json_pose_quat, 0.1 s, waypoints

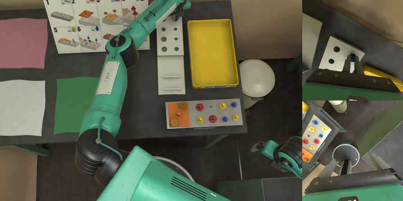R 398 -215 1094, 0 0 -100, 0 -100 0, 110. L 774 405 892, 1 -1 -100, 80 -59 1, 12. Base. Camera 88 72 2221, 21 15 -97, 57 -82 0
{"right": {"position": [0.398, -0.215, 1.094], "rotation": [0.000, 1.000, 0.000, -0.001], "gripper": 0.110}, "left": {"position": [0.774, 0.405, 0.892], "rotation": [0.006, 0.893, 0.451, 0.001], "gripper": 0.012}, "base": [0.000, 0.000, 0.000]}

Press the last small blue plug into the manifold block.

{"right": {"rotation": [0.000, 1.000, 0.000, 0.000]}, "left": {"position": [0.773, 0.405, 0.892], "rotation": [0.007, 0.896, 0.445, 0.001], "gripper": 0.000}, "base": [0.000, -0.001, 0.000]}
